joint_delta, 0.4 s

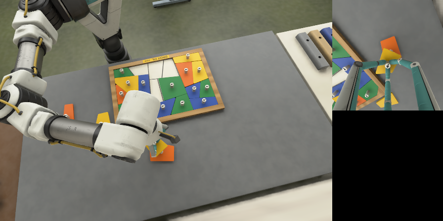R joints 100 31 -77 72 -94 103 -52, 660 -129 71, 2 0 -100, 5 -100 0, 10, tips 0 -11 199, 10 6 199, -10 7 199. Torso joints 231. Base. Camera 807 -151 700, -33 19 -92, 58 82 -4

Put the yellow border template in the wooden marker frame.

R505535484729568495523490t500504499i493495497m505497498 B500500500
